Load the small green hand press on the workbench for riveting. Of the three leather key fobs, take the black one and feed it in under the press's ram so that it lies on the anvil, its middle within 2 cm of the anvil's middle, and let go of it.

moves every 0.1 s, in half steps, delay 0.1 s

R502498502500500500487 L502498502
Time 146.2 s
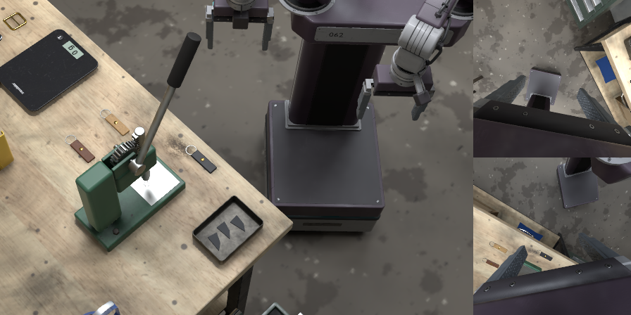C561 R519819496500600500600500501110e559727540 L602826457500600500400500500110e634740509

R499502492504496502500
R494508475508492505482
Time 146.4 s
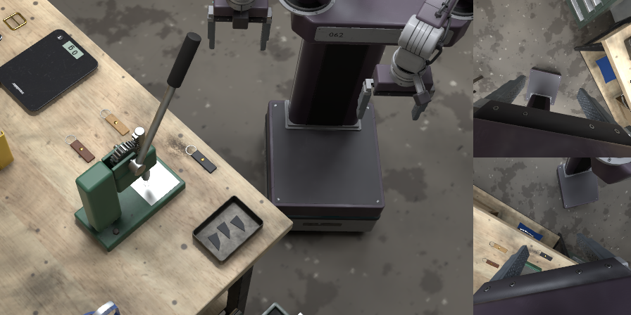C561 R519819495500600501600500502097e558727539 L602826457500600500400500500110e634740509

R487518455514484505500 L502500500
R480530440519478508488
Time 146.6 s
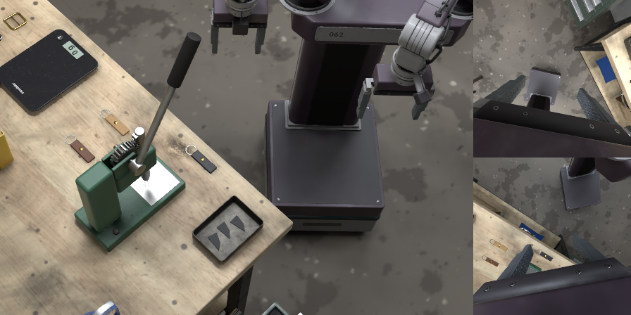C561 R518820493498600504600502505084e557727537 L602826457500600500400500500110e634740509

R477542434523474510500
R479548434523474512487
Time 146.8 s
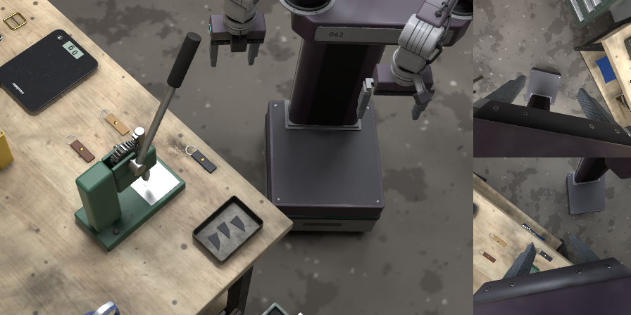C561 R515825484494599515599504516072e549731524 L602826457500600500400500500110e634740509

R481552438521474512500
R482554442521474512487
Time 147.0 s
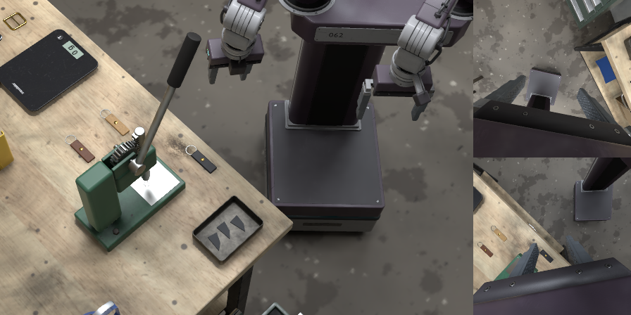C561 R513829479490597521597505524059e548733518 L601826457500600500400500500110e634740509

R482558446521474512500
R482562446521472512500
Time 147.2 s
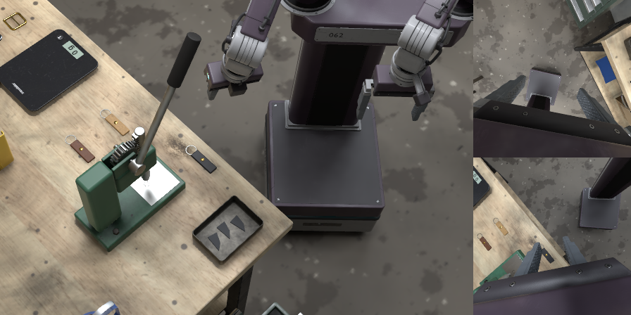C561 R511837471482594529593507535046e545742503 L602826457500600500400500500110e634740509

R484564451523472512500
R486566453523472512500
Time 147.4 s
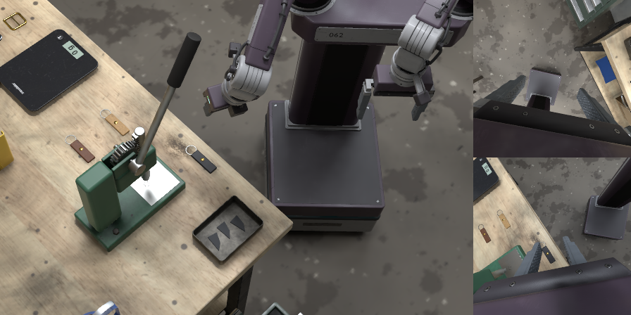C561 R509844466476590536589506545046e544750494 L602826457500600500400500500110e634739509

R485568455521474512500
R487570459521474512500
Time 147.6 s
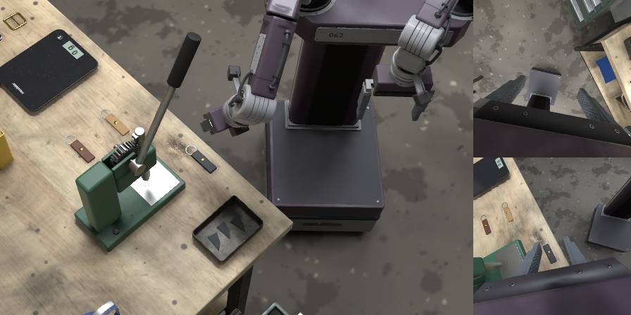C561 R508849462470587540585505552046e544755489 L602826457500600500400500500110e634739509

R489568463521474510500
R490566467521474510500
